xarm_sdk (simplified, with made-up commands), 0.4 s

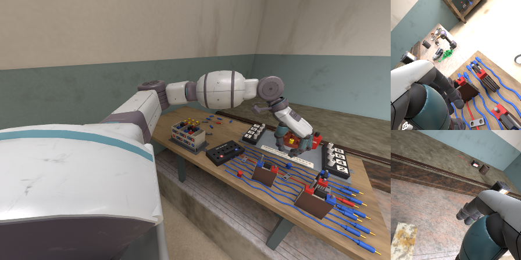R 805 -215 359, 0 0 -100, 100 -1 0, 119, tips 21 -14 152, 30 130 154, 6 130 155. L 671 343 160, 17 3 -99, -46 89 -5, 16, tips 21 -39 153, 34 -76 155, 9 -76 154. Base. Head 70 31. Camera 193 85 495, 29 80 -52, 94 -34 0
right.set_servo_cartesian([804.7, -214.6, 358.7, -179.9, 0.0, 89.5])
right.set_gripper_position(850)
right.move_thumb(21.3, -13.6, 151.9)
right.move_index(29.9, 129.6, 153.6)
right.move_middle(5.7, 130.3, 154.5)
left.set_servo_cartesian([670.6, 343.0, 160.1, -177.3, 9.5, -152.4])
left.set_gripper_position(117)
left.move_thumb(21.4, -39.4, 153.2)
left.move_index(34.0, -75.8, 154.7)
left.move_middle(8.8, -76.4, 154.1)
base.move(0.0, 0.0, 0.0)
head.move(70.0, 31.2)

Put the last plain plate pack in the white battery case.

right.set_servo_cartesian([804.7, -215.0, 359.1, -180.0, -0.1, 89.5])
left.set_servo_cartesian([729.0, 263.2, 157.5, -177.0, 10.0, -154.3])
left.set_gripper_position(115)
left.move_thumb(21.5, -39.3, 153.1)
left.move_index(34.0, -76.1, 154.7)
left.move_middle(8.7, -76.7, 154.1)
